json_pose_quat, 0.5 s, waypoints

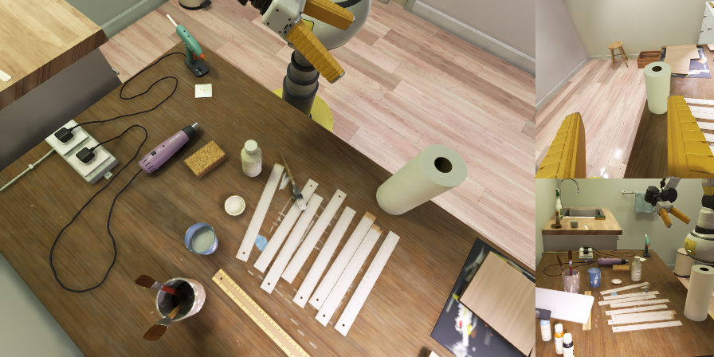R 366 254 346, -37 80 -47, 92 40 -5, 111. Camera 800 383 713, -32 -21 -92, -61 79 3
{"arm": {"position": [0.366, 0.254, 0.346], "rotation": [0.441, -0.481, -0.710, -0.265], "gripper": 0.111}}

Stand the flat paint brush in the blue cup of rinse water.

{"arm": {"position": [0.413, 0.259, 0.330], "rotation": [0.265, -0.333, -0.842, -0.330], "gripper": 0.101}}
